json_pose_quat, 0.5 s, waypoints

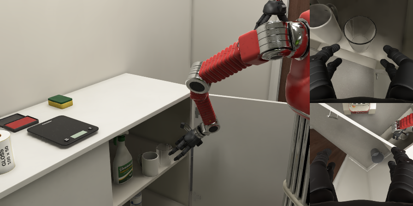R 507 19 639, 0 0 -100, 0 100 0, 126, tips 18 -74 147, 18 74 147, -18 74 147, -18 -74 147. L 533 442 80, 32 61 -72, 88 -47 0, 95, tips 18 56 147, 18 -55 146, -18 -55 146, -18 55 147. Camera -982 765 927, 92 -13 -36, -15 -99 -2
{"right": {"position": [0.507, 0.019, 0.639], "rotation": [0.001, 0.000, -1.000, 0.000], "gripper": 0.126, "thumb": [0.018, -0.074, 0.147], "index": [0.018, 0.074, 0.147], "middle": [-0.018, 0.074, 0.147], "ring": [-0.018, -0.074, 0.147]}, "left": {"position": [0.533, 0.442, 0.080], "rotation": [0.192, -0.795, -0.479, -0.320], "gripper": 0.095, "thumb": [0.018, 0.056, 0.147], "index": [0.018, -0.055, 0.146], "middle": [-0.018, -0.055, 0.146], "ring": [-0.018, 0.055, 0.147]}}

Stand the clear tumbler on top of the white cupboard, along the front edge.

{"right": {"position": [0.506, 0.019, 0.639]}, "left": {"position": [0.557, 0.498, 0.058], "rotation": [0.199, -0.786, -0.490, -0.320], "thumb": [0.018, 0.055, 0.147], "ring": [-0.018, 0.055, 0.146]}}
